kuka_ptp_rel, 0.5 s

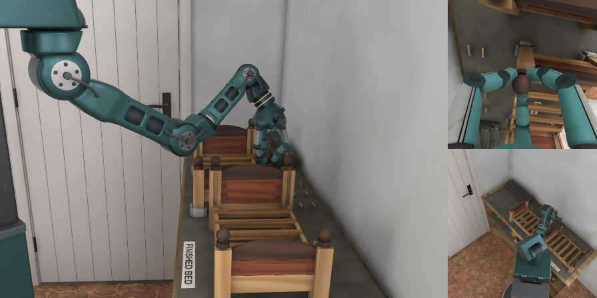R joints 10 51 79 -33 -101 -143, 614 -157 193, -1 -3 -100, -46 89 -2, 17, tips 0 -17 151, 13 8 151, -16 9 151. Torso joints 681. Base. Camera -311 -871 580, 69 66 -30, 70 -71 2

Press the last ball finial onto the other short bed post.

PTP_REL {A1 -0.62, A2 -1.21, A3 1.25, A4 -0.94, A5 0.04, A6 0.03}
GRIP(1.8)
SET_middle({middle_x 1.8, middle_y -0.9, middle_z -2.7})
